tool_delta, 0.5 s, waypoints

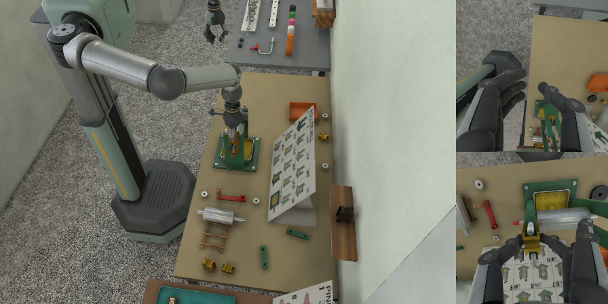R -25 1059 928, 0 100 2, 16 -2 99, 19, tips 0 -20 144, 23 84 143, 0 17 146, -23 77 145. L -98 954 1450, 0 100 -1, 99 0 -15, 20, tips 0 20 145, 23 -18 147, 0 -18 147, -23 -18 147. Base. Camera 1277, -4 78 62, 100 5 0

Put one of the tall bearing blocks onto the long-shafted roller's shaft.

R501498502500500500485t500521491i500505496m500468483r500500500 L499500500500500500501t500500500i500500500m500500500r500501500 B500500500
